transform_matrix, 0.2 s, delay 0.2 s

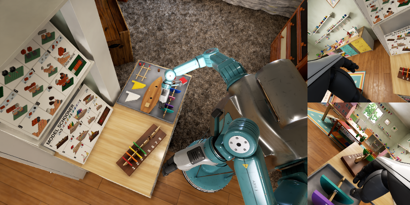R 314 -398 98, 10 12 -99, 65 74 16, 13, tips 15 33 124, 21 60 126, 4 61 126. L 448 71 670, 0 0 -100, -100 0 0, 96, tips 15 12 123, 21 -106 124, 4 -106 125. Base. Camera 568 146 1273, -15 -44 -88, -95 33 0
right matrix: -0.752 0.651 0.105 0.314 0.659 0.743 0.117 -0.398 -0.001 0.157 -0.988 0.098; gripper: 0.013; thumb: 0.015 0.033 0.124; index: 0.021 0.060 0.126; middle: 0.004 0.061 0.126
left matrix: 0.001 -1.000 -0.004 0.448 -1.000 -0.001 -0.002 0.071 0.002 0.004 -1.000 0.670; gripper: 0.096; thumb: 0.015 0.012 0.123; index: 0.021 -0.106 0.124; middle: 0.004 -0.106 0.125
base: 0.000 0.000 0.000

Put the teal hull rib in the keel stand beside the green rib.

right matrix: -0.753 0.652 0.094 0.308 0.658 0.743 0.117 -0.402 0.007 0.150 -0.989 0.090; gripper: 0.012; index: 0.021 0.061 0.126; middle: 0.004 0.060 0.126
left matrix: 0.001 -1.000 -0.004 0.448 -1.000 -0.001 -0.001 0.071 0.001 0.004 -1.000 0.670
